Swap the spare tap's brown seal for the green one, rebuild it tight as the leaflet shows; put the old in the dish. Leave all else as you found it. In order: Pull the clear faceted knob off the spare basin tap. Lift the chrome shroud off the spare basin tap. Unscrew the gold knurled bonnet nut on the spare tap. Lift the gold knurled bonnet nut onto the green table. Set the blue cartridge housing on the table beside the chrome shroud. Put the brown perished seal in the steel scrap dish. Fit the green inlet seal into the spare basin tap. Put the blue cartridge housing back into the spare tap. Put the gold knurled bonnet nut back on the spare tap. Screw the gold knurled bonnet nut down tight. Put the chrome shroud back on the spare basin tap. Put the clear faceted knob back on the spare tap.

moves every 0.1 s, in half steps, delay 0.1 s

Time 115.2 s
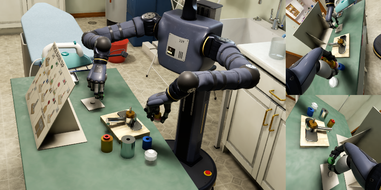C531 R468715604500600500487500401023t514526625i525563626m506563625r490541560l479540555e442690704 L526701543500600500588500453022t514473624i524436625m506435626r490457556l478458551e611665570

R592458419t502508498r500501499l500500499
R591458421m500498499
R589460422t501509498r500501499 Lt501489497i499506498m500507497
R578468431
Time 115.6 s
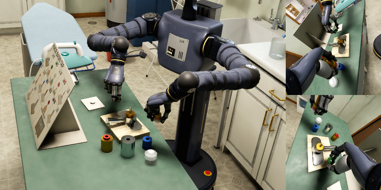C531 R490705584500600501486501401023t515526625i525563626m506563625r490542559l478540554e456682675 L526701543500600500588500453022t514473624i524436625m506435626r490457556l478458551e611665570

R562482446i498494498l501501499
R536504468r500500499
R516522485
R506522497l500500499
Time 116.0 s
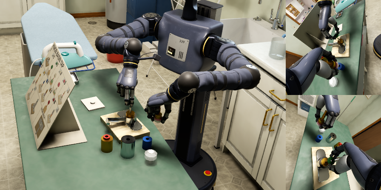C531 R500705575500600501486501401023t515526625i524563626m506563625r490542558l479541553e464681667 L526701543500600500588500453022t514473624i524437625m506436625r490457556l478458551e611665570

hold
hold
hold
R499502499500498503500
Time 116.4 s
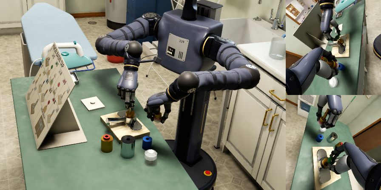C531 R500706575500600500486500401023t515526625i524563626m506563625r490542558l478541552e464681667 L526701543500600500588500453022t514473624i524437625m506436625r490457556l478458551e611665570

R497504497502498504500
R500504497
R501506501
R501506501
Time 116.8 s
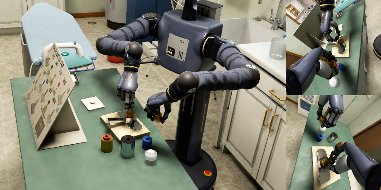C531 R500707575498600501487501401023t515526625i524563626m506563625r490542558l478541552e465681666 L526701543500600500588500453022t514473624i524437625m506436625r490457556l478458551e611665570

R500504500
R500502500 Lt502488498m500506498
hold
hold
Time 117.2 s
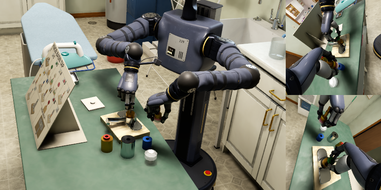C531 R500708575498600501487501401023t515526625i524563626m506563625r490542558l478541552e465682666 L526701543500600500588500453022t515473625i524437625m506436625r490457556l478458551e611665570

R499506501e497492500
R499510501e497500503
R499514501e500506500
R500518500
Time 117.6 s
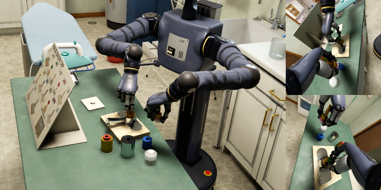C531 R500710575498600501487501401023t515526625i524563626m506563625r490542558l478541552e464682667 L526701543500600500588500453022t515473625i524436625m506436625r490457556l478458551e611665570

R500516500 L500500500
R500512500
R500510500
R499508501
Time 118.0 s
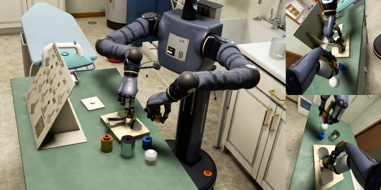C531 R500713575498600501487501401023t515526625i524563626m506563625r490542558l478541552e464684667 L526701543500600500588500453022t515473625i524436625m506436625r490457556l478458551e611665570

hold
R500502500
hold
hold
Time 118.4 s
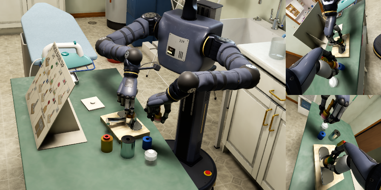C531 R500714575498600501487501401023t515526625i524563626m506563625r490542558l478541552e464684667 L526701543500600500588500453022t515473625i524436625m506436625r490457556l478458551e611665570

Rt501507499i499495499
R500498500t500502500i500498500m500499500
Rt500499500i500501500m500501500
R500496500t500498500i500502500m500502500
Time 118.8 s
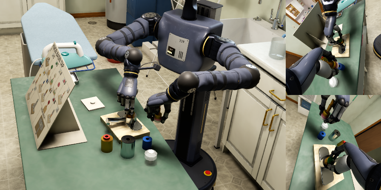C531 R500714574498600501487501401024t515525625i524563626m506563625r490542558l478541552e464684667 L526701543500600500588500453022t515473625i524436625m506436625r490457556l478458551e611665570

R499494501t500497500i500504500m500504500
R500490503t500496500i500505500m500505500
R501474501t500495499i500509499m500509500r500500502l500498502
R500458500t500497499l501497503
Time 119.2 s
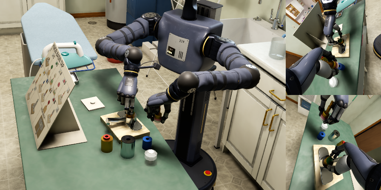C531 R499712575498600501487501401032t515521625i524568626m506568625r490542558l478541552e464683667 L526701543500600500588500453022t515473625i524436625m506436625r490457556l478458551e611665570

R492458503497500500500r500499506l501499505
R483470509492500500500
R467494515476498502500t500501500r500499505
R453518524462496503500r500500502l500500502
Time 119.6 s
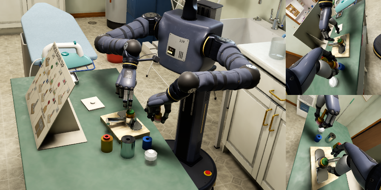C531 R497704575498600495488495401040t515519624i524574625m506574625r490541564l479539557e463680668 L526701543500600500588500453022t515473625i524436625m506436625r490457556l478458551e611665570

R437536532452494502500r500500502
R432542535446494502500r500500501l500500502
R447538530455496502500
R468532519466496501500
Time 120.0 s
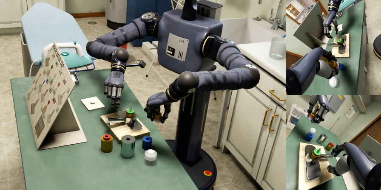C531 R483712581496592460492460409039t515520624i524574625m506574625r490541566l479539559e450695688 L526701543500600500588500453022t515473625i524436625m506436625r490457556l478458551e611665570

R482534508e493534543
R489538503494500500500e498518523 L500500500
R493526502e500512511 L491500513
Re501504501 L477500530
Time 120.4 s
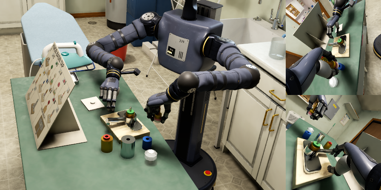C531 R480719582496586450493450414039t515520624i524574625m506574625r490541566l479539560e448704699 L526701543500600500588500453022t515473625i524436625m506436625r490457556l478458551e611665570

L462500547t500488497m500505498
L451500558
L447502565
L444502568e476492499
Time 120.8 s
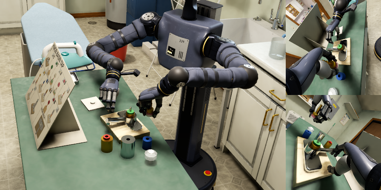C531 R480719582496586450493450414039t515520624i524574625m506574625r490541566l479539560e448705700 L516702556500600500588500453022t514473625i524436625m507436625r490457556l478458551e607665570

L443502570e470488500
L444500568
L451504561
L459510549
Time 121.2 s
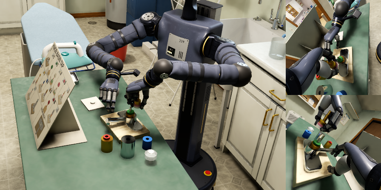C531 R480719582496586450493450414039t515520624i524574625m506574625r490541566l479539560e448705700 L505702569500600500588500453022t514473625i524436625m507436625r490457556l478458551e602663570

L474520531
L488524516
L497516506
hold
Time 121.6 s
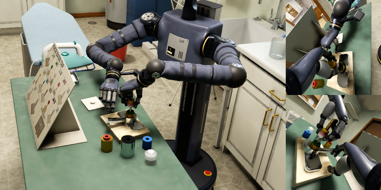C531 R480719582496586450493450414039t515520624i524574625m506574625r490541566l479539560e448705700 L500706575500600500588500453022t514473625i524436625m507436625r490457556l478458551e598665570

L500500500t502488497
hold
hold
hold
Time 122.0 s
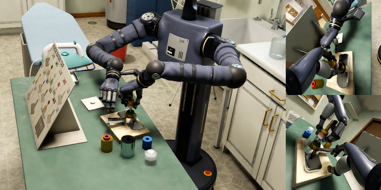C531 R480719582496586450493450414039t515520624i524574625m506574625r490541566l479539560e448705700 L500707575500600500588500453022t515473625i524436625m507436625r490457556l478458551e598665570

L501500501497500500500
L500502500
L500504500497500500500
L500506500
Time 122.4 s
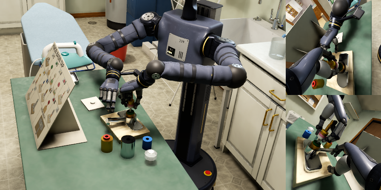C531 R480719582496586450493450414039t515520624i524574625m506574625r490541566l479539560e448705700 L500707575500600498588499453022t515473625i524436625m507436625r490457556l478458551e598665570

L500506500
L500504500
hold
hold
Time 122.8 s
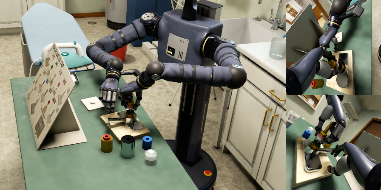C531 R480719582496586450493450414039t515520624i524574625m506574625r490541566l479539560e448705700 L500709575500600498588499453022t515473625i524436625m507436625r490457556l478458551e598666570

hold
L501504501
L501508501e500496500
L500510500
L500510500
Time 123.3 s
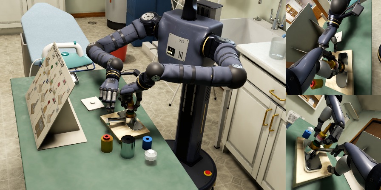C531 R480719582496586450493450414039t515520624i524574625m506574625r490541566l479539560e448705700 L500710575500600498588499453022t515473625i524436625m507436625r490457556l478458551e598665570

L500512500
L500508500
L500506500
L501506501
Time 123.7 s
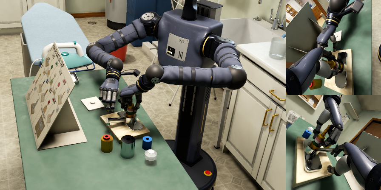C531 R480719582496586450493450414039t515520624i524574625m506574625r490541566l479539560e448705700 L500712575500600498588499453022t515473625i524436625m507436625r490457556l478458551e598666569

L501504501
hold
hold
Rt500504500i500496500m500495500 Lt500494499i499503500m500503499
Lt500499500i500500501m500501500
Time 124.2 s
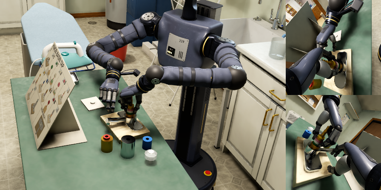C531 R480719582496586450493450414039t515520624i524574625m506574625r490541566l479539560e448705700 L500713575500600498588499453022t515473625i524436625m507436625r490457556l478458551e598667569

Rm500495500 Lt500502500i500499500m500499500
Rt500503500i500496500m500495500 L500498500t500503500i500497500m500497500
Rt500503500m500495500 L500496500t500504499i500496499m500496499
Rt500503500i500496500m500495500 L500490500t500507500i500492500m500492500r500501502l500501501
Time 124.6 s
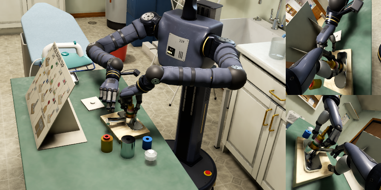C531 R480719582496586450493450414029t515524624i524569625m506567625r490541566l479539560e448705700 L500713575500600498588499453027t515476625i524434626m507433625r490457556l478458551e598667569

Rt500503500i500496500m500495500 L500474500t500513500i500485500m500485500r500502505l501502505
Rt500503500m500495500 L500454500t500511500r500501504l500501503
Rt500504500i500496500m500495500 L500434500t500507500r500502506l501502505
Rt500504500i500496500m500495500 L500422500r500501505l501501504e497462506
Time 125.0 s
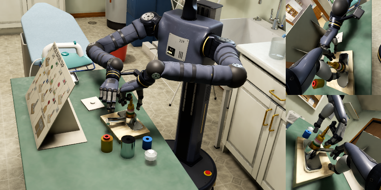C531 R480719582496586450493450414020t515528624i524565625m506561625r490541566l479539560e448705700 L500705575500600498588499453053t515487625i524419626m507419625r490458560l478459555e598665570

Rt500504500i500496500m500495500 L503424497
Rt500504500i500496500m500495500 L507434487l500500502
Rt500504500i500496500m500495500 L517466467500508500500r500500502
R500500500t500504500i500496500m500495500 L529502445501518499500l500500501
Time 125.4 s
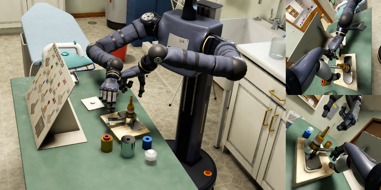C531 R480719583496586450493449414010t515533624i524560625m506555625r490541566l479539560e448705700 L501690573500600498588499452056t515489625i524418626m507418625r490459565l479461559e597658571

Rt500504500i500496500 L541532424501524499500
Rt500504500i500496500 L549548409503528500500e496528496
Rt500504500i500496500 L552558406503532500500e481528496
Rt500504500i500495500 L549566412501534499500e469530501
